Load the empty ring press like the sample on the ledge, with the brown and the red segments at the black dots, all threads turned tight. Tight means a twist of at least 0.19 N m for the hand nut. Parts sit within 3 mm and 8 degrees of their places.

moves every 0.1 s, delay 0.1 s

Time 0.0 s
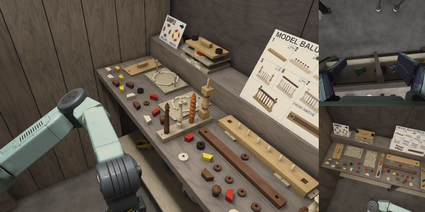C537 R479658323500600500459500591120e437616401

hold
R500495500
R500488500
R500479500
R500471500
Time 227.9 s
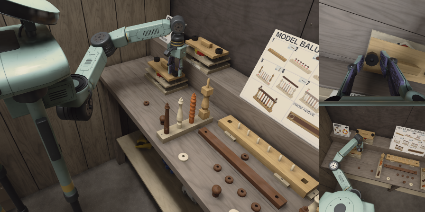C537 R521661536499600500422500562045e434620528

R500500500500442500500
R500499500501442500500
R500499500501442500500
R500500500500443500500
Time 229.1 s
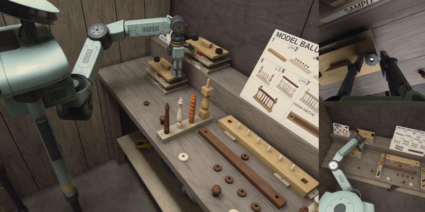C537 R521661535499600500530500405045e432611525

R500500500501442500500e499503501
R500500500500441500500
R500499500500443500500e500499500
R500500500500444500500e500502501
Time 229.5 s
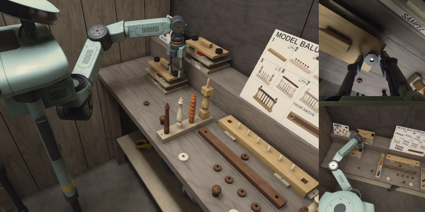C537 R521661536500600500592500460045e432611525

R500501500500454500500
R500500500500465500460
R500499500500480500460
R500500500500493500460
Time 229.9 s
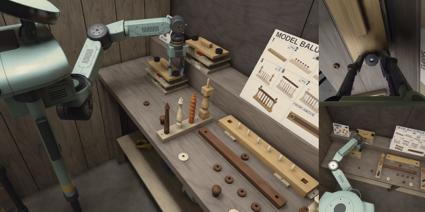C537 R521661535500600500596500528044e432610524

R500500500500499500460
hold
R500500500
hold
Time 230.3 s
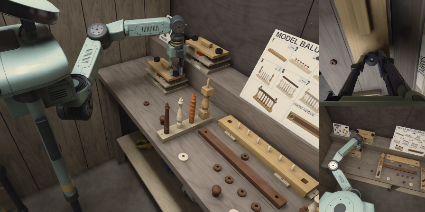C537 R521661536500600500594500534033e432609524

hold
R500500500500502500500
R500500500500513500500
R500500500500527500500
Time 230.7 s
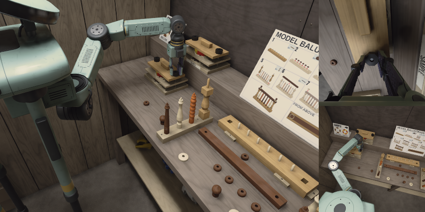C537 R521661536500600500595500533032e432609524

R500500500500542500500
R500500500500552500500
R500500500500557500500
R500500500500560500500
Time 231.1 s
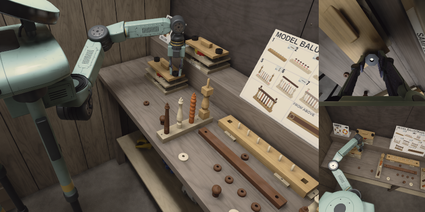C537 R521661536500600500599500488032e432613526

R500500500500559500500
R500500500500559500500
R500500500500558500500
R500500500499559500500
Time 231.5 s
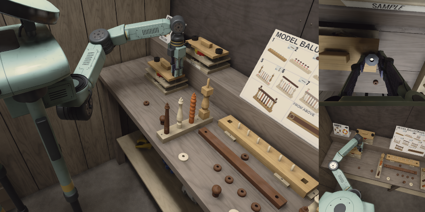C537 R521661536500600500546501411032e433617527

R500500500499559500500
R500500500500559500500
R500500500499559500500e500498499
R500500500499559500500
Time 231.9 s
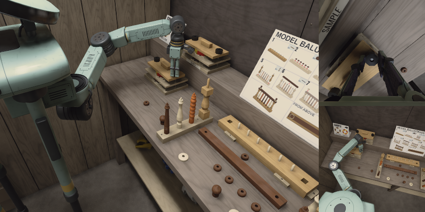C537 R521661536500600501463501407032e433621528

R500500500500559500500
R500500500500558501500e502504501
R500500500499559501500e500497499
R500500500500559500500
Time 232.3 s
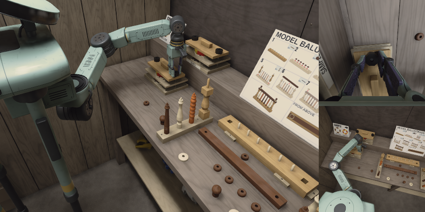C537 R521661536500600500409500458032e433622528

R500500500500558501500
R500500500500557501500e501499499
R500500500500548500500e499491498
R500500500500538501500
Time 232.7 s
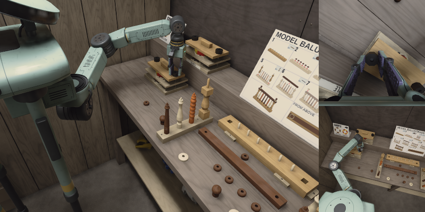C537 R521661536500600500413500550032e433622528

R500500500500533501500
R500500500500531500500
R500500500500527500500
R500500500500520500500
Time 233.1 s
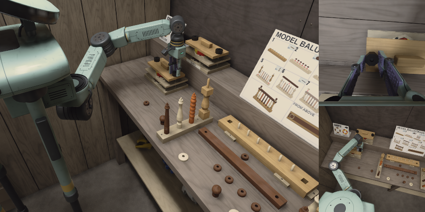C537 R521661536500600500445500583032e433621528

R499500499500514500500
hold
hold
R500500500500503501511
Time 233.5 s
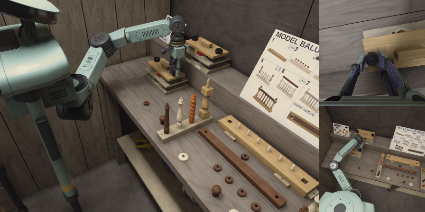C537 R521661536500600500464500593034e433622529

hold
hold
hold
hold
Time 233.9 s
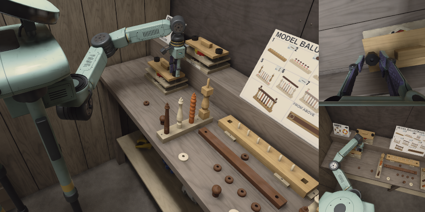C537 R521661535499600500466500594044e434622528

hold
R500499500
R500493500
R500486500500500500540
R498479498500500500540
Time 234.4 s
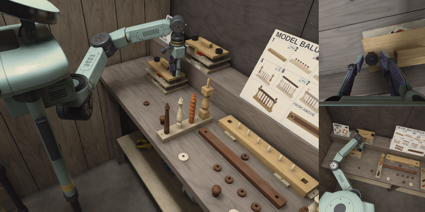C537 R521660536499600500467500594045e434622528

R495475496500500500540
R489474490500500500540
R482477484500500500540
R477479479500500500540
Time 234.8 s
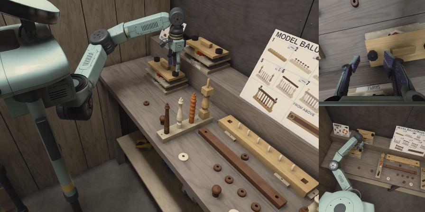C537 R519650533499600500467500594068e433617527

R474481477500500500540
R476485479499500500535
R480489483
R486493488499500501500
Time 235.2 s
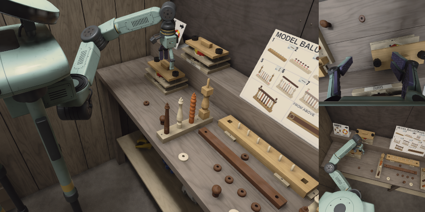C537 R509642524500600501467499594103e424613527

R491495492
hold
R499500499
hold
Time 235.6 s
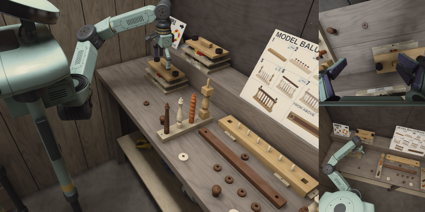C537 R504640520500600500467500594120e420612526

R500500500
hold
hold
hold
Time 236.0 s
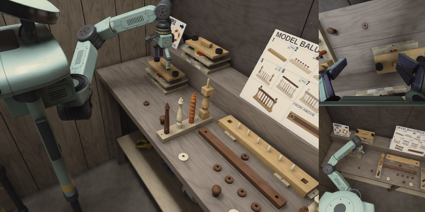C537 R504640520499600500467500594120e421612526

hold
hold
hold
hold
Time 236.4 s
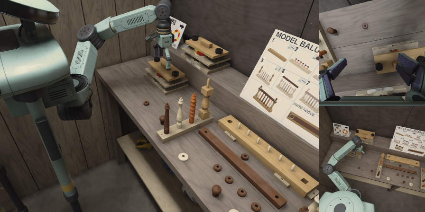C537 R504640520499600500467500594120e421612526

done
